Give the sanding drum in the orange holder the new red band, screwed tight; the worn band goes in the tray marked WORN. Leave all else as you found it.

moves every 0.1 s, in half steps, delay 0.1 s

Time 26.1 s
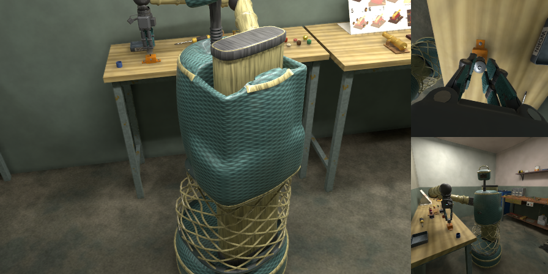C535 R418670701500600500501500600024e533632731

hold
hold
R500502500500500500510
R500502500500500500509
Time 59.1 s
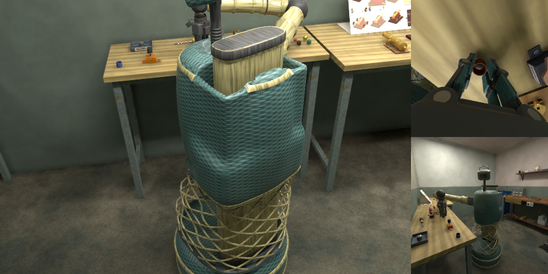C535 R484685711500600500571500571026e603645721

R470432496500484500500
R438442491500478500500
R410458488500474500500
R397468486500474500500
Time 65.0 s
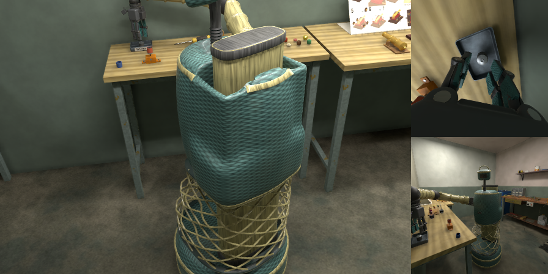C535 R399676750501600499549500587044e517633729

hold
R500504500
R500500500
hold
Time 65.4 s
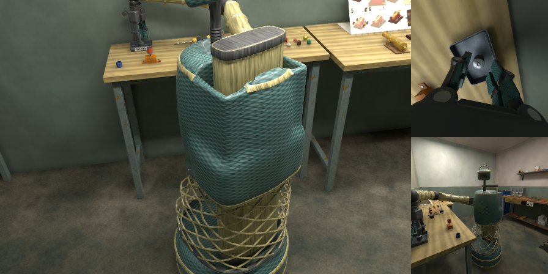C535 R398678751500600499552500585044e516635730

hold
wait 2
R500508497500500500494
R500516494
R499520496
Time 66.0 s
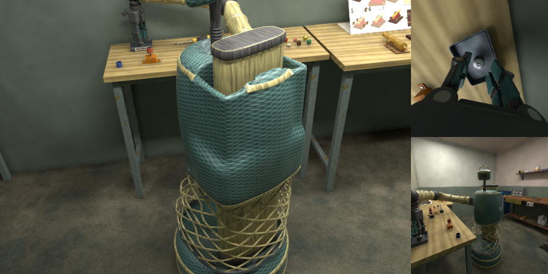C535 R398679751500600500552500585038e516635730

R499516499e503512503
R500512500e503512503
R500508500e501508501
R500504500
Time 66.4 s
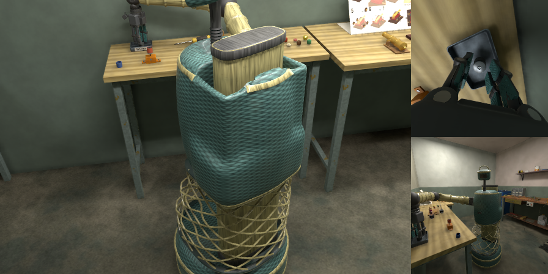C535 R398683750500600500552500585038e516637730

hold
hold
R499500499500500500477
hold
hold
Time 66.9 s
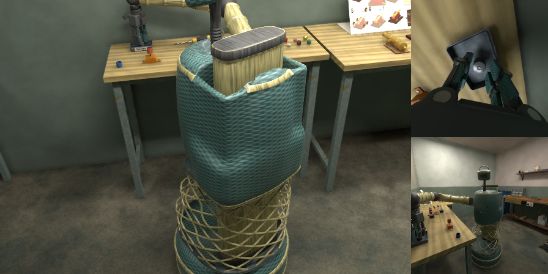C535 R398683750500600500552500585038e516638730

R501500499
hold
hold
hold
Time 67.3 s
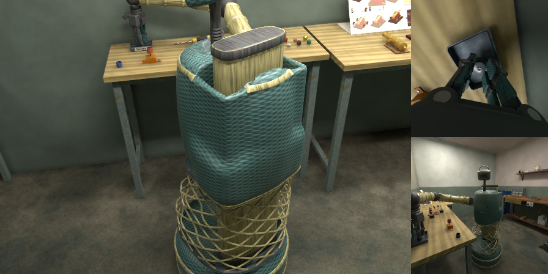C535 R398683750500600500552500585024e516638730

R500490500
R500480497
R506466480503494500500
R514458461503486500500
R525456437500484500500
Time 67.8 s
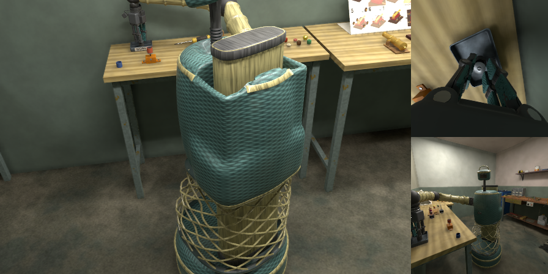C535 R399679749500600500551500586024e517636730

R530462420497484500500
R533464411499484499500
R535464410499484499500
R533466408499484499500e528488500
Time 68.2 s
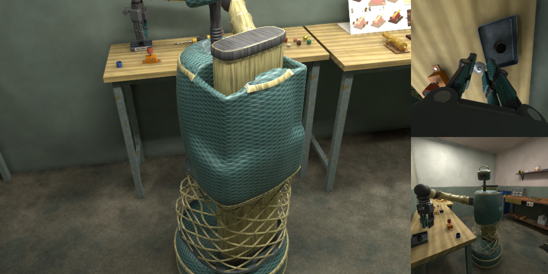C535 R405671733500600501540499592024e524630730

R535472407497484500500
R536482408497486500500
R532490413499486499500
R526504427497484497500
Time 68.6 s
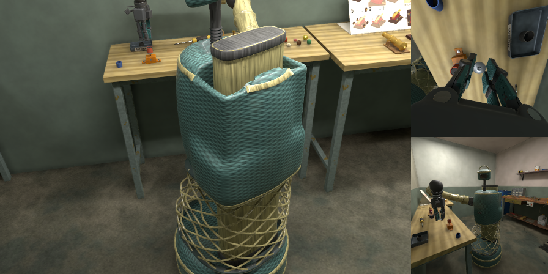C535 R413665714499600501529499596024e531627730

R520514444499484499500
R513518468497484500500
R506516486499486499500
R499510496499490499500
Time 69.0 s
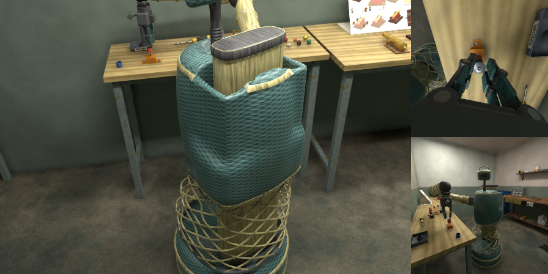C535 R418667702500600501518499598024e534627730

hold
hold
R501500499
hold
hold
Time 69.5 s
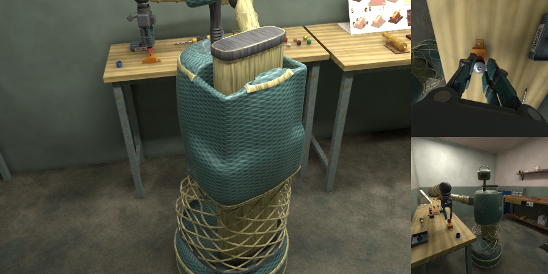C535 R418668701500600500514500599024e533628730

hold
R499504499500492500500
R499508499500482500500
R499510499500472500500
R499508499500466500500
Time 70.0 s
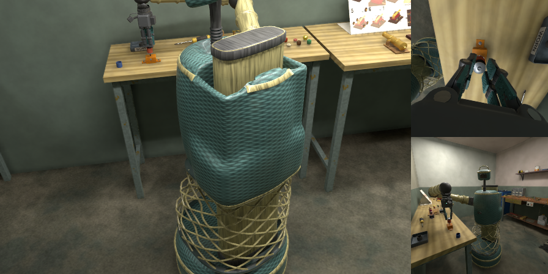C535 R418669701500600500507500600024e533629731

R499508499500470500500
R499510501500478500500
R499510501500488500500
hold
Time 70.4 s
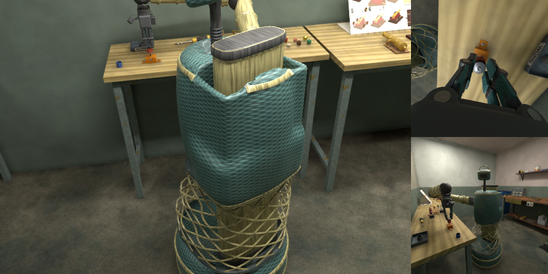C535 R418669701500600500487500599024e533631731

hold
R500506500500514500500
R500502500500530500500
R500496500500538500500e500492497
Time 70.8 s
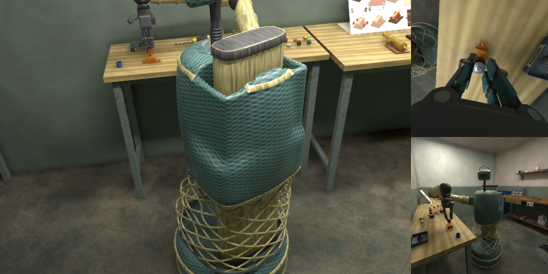C535 R418670701500600500488500599024e533631731

R500488500500536500500
R500490500500520500500
R500492500500504500500
R500494500500488500500
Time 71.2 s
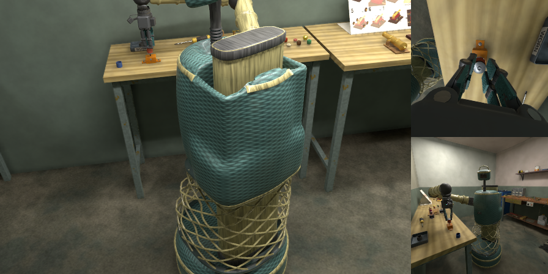C535 R418670701500600500511500599024e533630731

R500496500500476500500
R500498500500470500500
R500500500500470500500
R500502500500476500500
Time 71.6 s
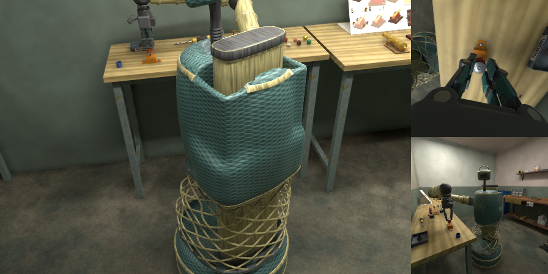C535 R418670701500600500496500600024e533630731

R500504500500486500500
hold
hold
R500504500500532500500
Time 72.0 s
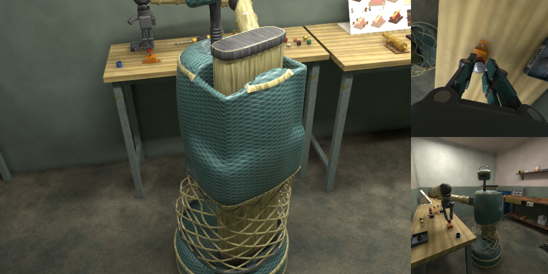C535 R418670701500600500485500599024e533631731

R500504500500568500500e500490497
R500504500500590500500
R500504500500602500500
R500504500500608500500
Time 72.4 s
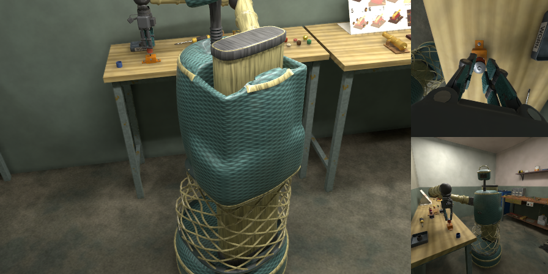C535 R418670701500600500525500597024e533629731

R500504500500608500500
R500504500500608500500
R500504500500608500500e504474490
R500504500499606501500
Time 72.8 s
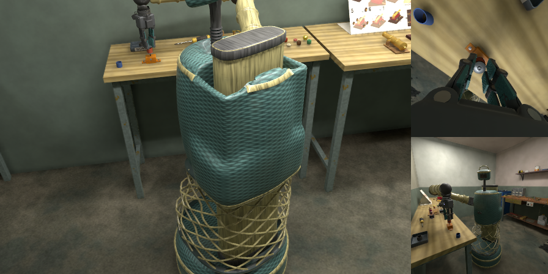C535 R418670701500600501587500549024e534621728

R500504500499606501500
R500504500500608500500
R500504500499608501500
R500504500499606501500
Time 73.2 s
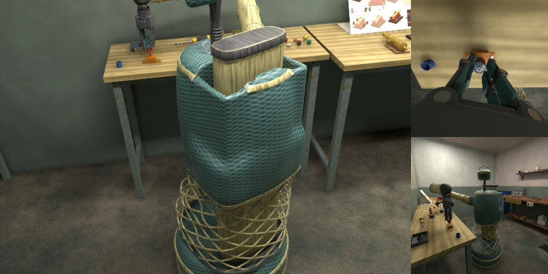C535 R418670701501600500596499472024e535615725

R500504500500606500500
R500504500500608500500e503468483
R500504500500606500500
R499504501500606500500
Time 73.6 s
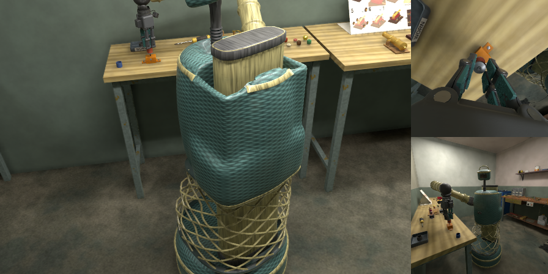C535 R418670701500600500547499412024e536607722

R499504501501606501500
R499504501501608501500
R499504501500610500500
R499504501500612500500e499458473
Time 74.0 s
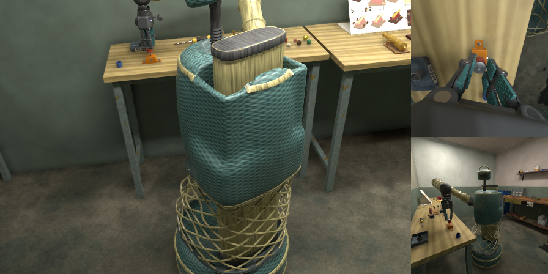C535 R418670701500600500471500404024e536598717

R499504501500612500500
R500504503500612500500
R500504503500612500500
R500502503500612500500
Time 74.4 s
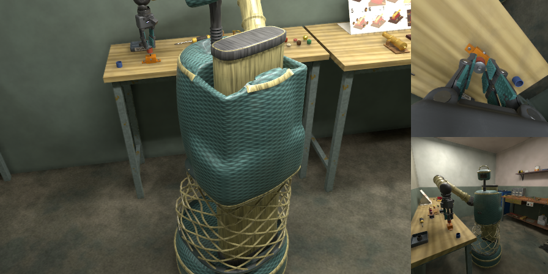C535 R418670700500600500409500458024e535589710

R500502503501612501500
R500502503501612501500
R501502501500612500500
R501502501500612500500
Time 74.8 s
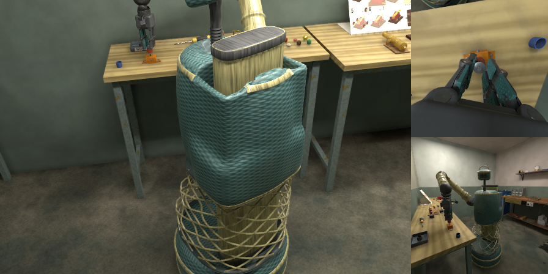C535 R418671700500600500408500538024e533577700

R503502503501612501500
R503502503501608501500
R503502503500596500500
R503502503500576500500e479468453
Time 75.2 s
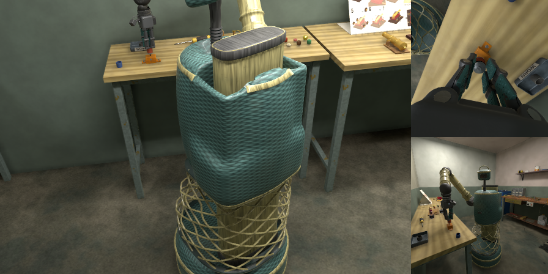C535 R417671700500600500465500594024e528566687

R503502503501542499500
hold
hold
R503502503500498500510
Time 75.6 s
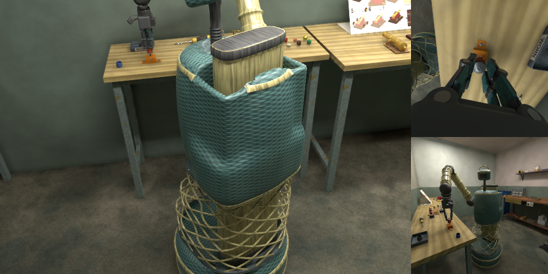C535 R417671700500600500501500600024e525562680

R503502503500498500509
hold
hold
hold
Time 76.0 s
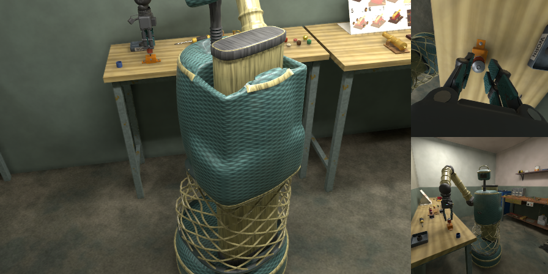C535 R418671701500600499500501600033e525562681

R500500497501476499500
R499500499501442499500
R500500500500414500500
R501500501500398500500
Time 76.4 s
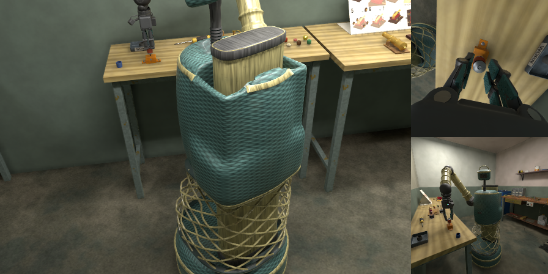C535 R418671701500600500480500598033e527564684

R500500500500392500500
R499500499500388500500
R499502499500388500500
R500502500500390500500
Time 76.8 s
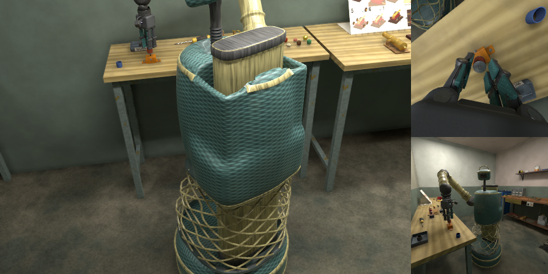C535 R418671701500600500416500554033e532575698

R500500500501390499500
R499500499501388499500
R499500499500388500500
R500500500500388500500
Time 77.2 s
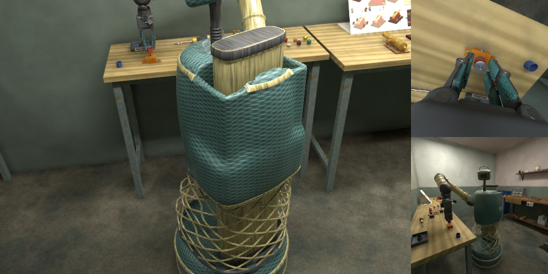C535 R418671701500600500403500475033e535586708

R501500499500388500500
R500500497500390500500e504554535
R499502499500390500500
R499502501500392500500
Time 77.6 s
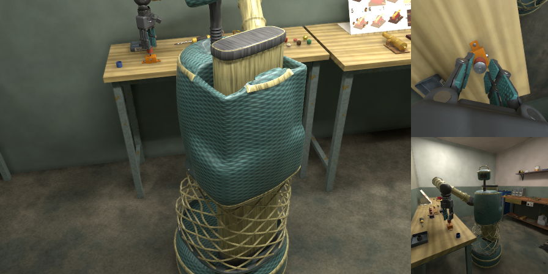C535 R418671701500600500454500411033e537597716

R500500500501394499500
R500500500501394499500
R499500499500394500500
R500500500500392500500
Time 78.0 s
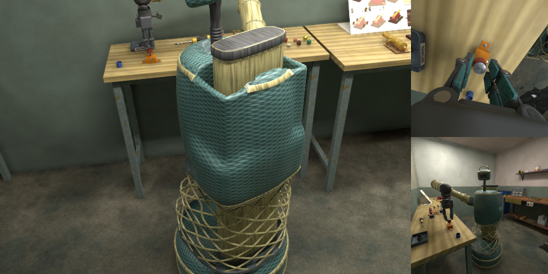C535 R418671701500600500531500405033e537606721

R500500497501394499500
R499500499501394499500e494540520
R499500499499394499500
R501502501499394499500
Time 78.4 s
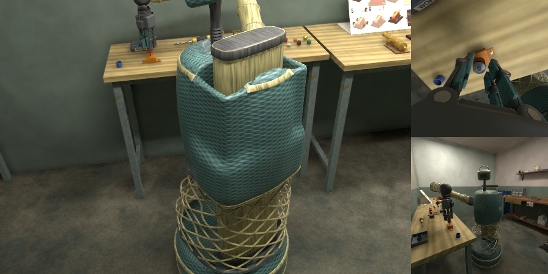C535 R418670701500600500590500456033e536614725

R500500500500394500500
R499500499501394501500
R499500499501394499500
R501500499501392499500e494532511
